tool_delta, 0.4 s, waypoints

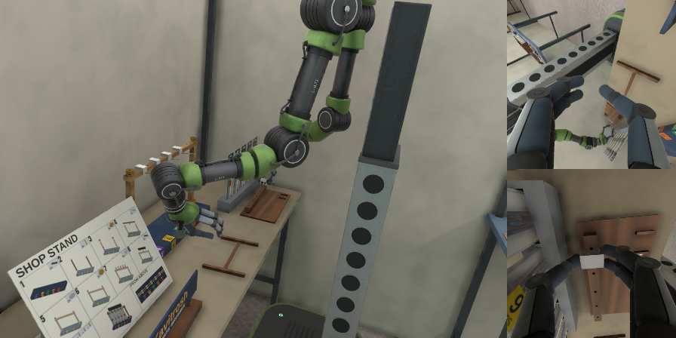R 126 718 1752, 3 100 -1, 96 -3 -29, 28, tips 0 -22 145, 12 23 146, -12 23 146. L -56 578 971, 75 61 26, -66 66 35, 22, tips 0 20 145, 12 -19 147, -12 -19 146. Base. Camera 794, 4 36 93, 99 -10 0

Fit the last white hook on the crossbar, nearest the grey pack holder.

R486497458504515457485t500507498i500495498m500493498 L500500500500500500499t500500500i500500500m500500500 B500500500
